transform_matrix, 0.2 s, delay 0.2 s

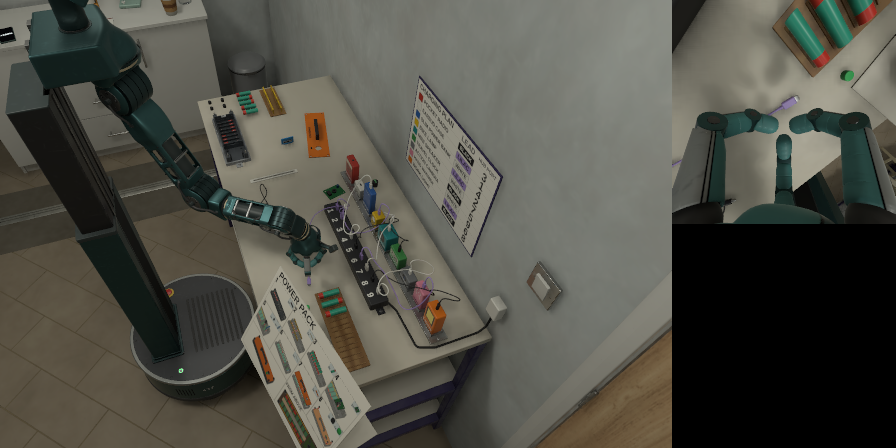R 439 -313 49, -4 -17 -98, -96 -26 9, 15, tips 0 -16 136, 14 8 136, -14 8 136. Base. Camera 221 -1145 1298, 22 60 -77, 94 -34 1
matrix: 0.270 -0.962 -0.043 0.439 -0.951 -0.259 -0.170 -0.313 0.152 0.087 -0.985 0.049; gripper: 0.015; thumb: 0.000 -0.016 0.136; index: 0.014 0.008 0.136; middle: -0.014 0.008 0.136
base: 0.000 0.000 0.000

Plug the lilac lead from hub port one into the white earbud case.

matrix: 0.279 -0.960 -0.042 0.441 -0.948 -0.268 -0.170 -0.317 0.152 0.087 -0.985 0.018; gripper: 0.016; thumb: 0.000 -0.016 0.137
